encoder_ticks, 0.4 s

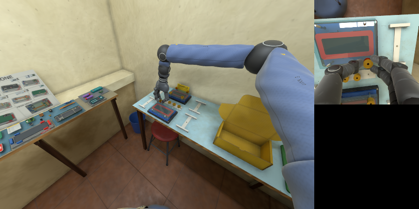R joints 101 16 -98 90 -81 9 113, 803 58 65, 4 6 -100, 62 78 7, 16, tips 0 -19 176, 15 19 178, -15 20 177. Torso joints 555. Base. Camera 141 7 580, 76 10 -64, 12 -99 0
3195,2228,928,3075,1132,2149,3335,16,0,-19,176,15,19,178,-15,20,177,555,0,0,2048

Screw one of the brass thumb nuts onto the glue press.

3204,2212,917,3081,1123,2130,3807,1,0,-13,173,15,16,177,-15,18,177,554,0,0,2048
